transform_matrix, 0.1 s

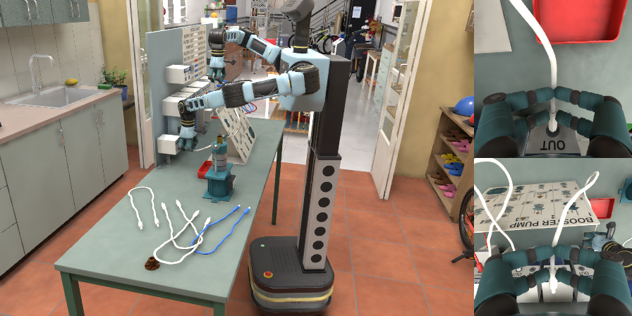R 408 -142 358, 1 0 -100, 29 96 0, 0, tips 19 -6 107, 19 8 109, -19 10 107, -19 -11 108. L 540 29 75, 1 0 -100, 30 96 0, 0, tips 19 7 108, 19 -6 106, -19 -11 107, -19 10 107. Base. Camera 415 1580 722, -6 -92 -40, -100 5 3
right matrix: -0.957 0.289 0.008 0.408 0.289 0.957 -0.001 -0.142 -0.008 0.001 -1.000 0.358; gripper: 0.000; thumb: 0.019 -0.006 0.107; index: 0.019 0.008 0.109; middle: -0.019 0.010 0.107; ring: -0.019 -0.011 0.108
left matrix: -0.955 0.295 0.010 0.540 0.295 0.955 -0.002 0.029 -0.010 0.001 -1.000 0.075; gripper: 0.000; thumb: 0.019 0.007 0.108; index: 0.019 -0.006 0.106; middle: -0.019 -0.011 0.107; ring: -0.019 0.010 0.107
base: 0.000 0.000 0.000

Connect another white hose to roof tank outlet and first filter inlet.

right matrix: -0.957 0.289 0.005 0.409 0.289 0.957 -0.001 -0.143 -0.005 0.001 -1.000 0.357; thumb: 0.019 0.005 0.097; index: 0.019 -0.011 0.089; middle: -0.019 -0.008 0.091; ring: -0.019 0.008 0.090
left matrix: -0.956 0.295 0.014 0.547 0.295 0.956 -0.002 0.028 -0.014 0.002 -1.000 0.075; gripper: 0.001; thumb: 0.018 -0.005 0.097; index: 0.019 0.010 0.090; middle: -0.019 0.007 0.090; ring: -0.019 -0.007 0.090
